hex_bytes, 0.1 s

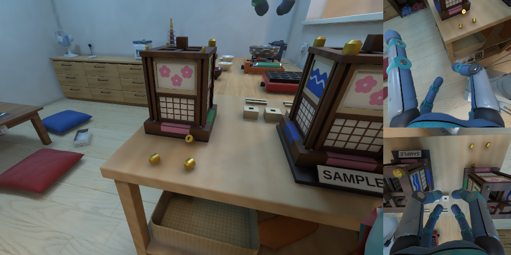R 126 -32 323, 0 100 0, -49 0 87, 27, tips 0 -20 123, 20 0 123, 0 20 123, -20 0 123. L -250 86 71, 32 67 67, 91 -40 -3, 28, tips 0 21 123, 92 0 112, 0 -20 123, -92 0 112. Base. Head -41 30. Camera 230, 0 50 87, 100 0 0

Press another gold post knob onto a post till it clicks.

800800800800800800C948008008008008008008008008008008008007F082087B7A98478BBC78800800800800800800800800800800800800800800800800800
